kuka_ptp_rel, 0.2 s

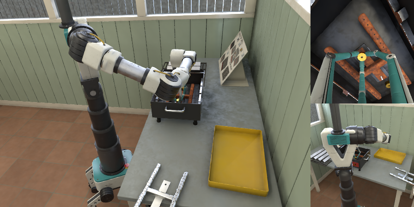R joints 60 33 -76 92 -115 88 155, 487 -73 85, 0 0 -100, 14 99 0, 21, tips 0 -17 198, 13 9 199, -15 8 199. Torso joints 456. Base. Camera 72 -1204 908, 19 80 -57, 95 -28 -9

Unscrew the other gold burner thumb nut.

PTP_REL {A1 1.85, A2 0.13, A3 -2.57, A4 -0.30, A5 1.50, A6 -1.42, A7 -24.44}
GRIP(5.7)
SET_thumb({thumb_x 0.0, thumb_y -1.2, thumb_z 1.0})
SET_index({index_x 3.2, index_y 1.0, index_z 1.5})
SET_middle({middle_x -1.2, middle_y 0.7, middle_z 0.5})
